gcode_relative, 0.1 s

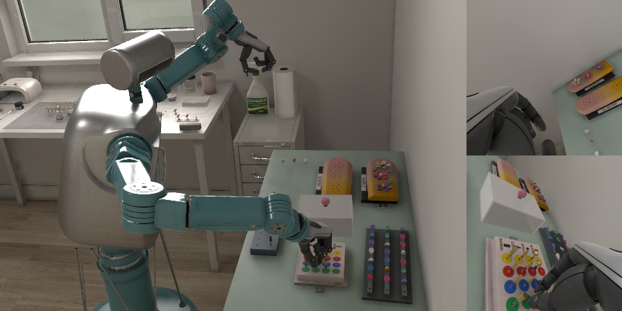R 556 -497 56, 5 3 -100, 88 47 6, 0, tips 16 39 125, 16 56 127, 6 43 68. L 515 83 336, 0 0 -100, -100 0 0, 7, tips 18 -31 106, 18 -63 108, 7 -43 74. Base. Camera 338 -1524 879, 4 89 -45, 99 -9 -9

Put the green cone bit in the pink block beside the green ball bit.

T1 G91 G1 X-0.7 Y0.5 Z-0.9
T1 M100 (thumb) 0.0 -2.0 0.0
T1 M100 (index) -0.2 3.2 0.2
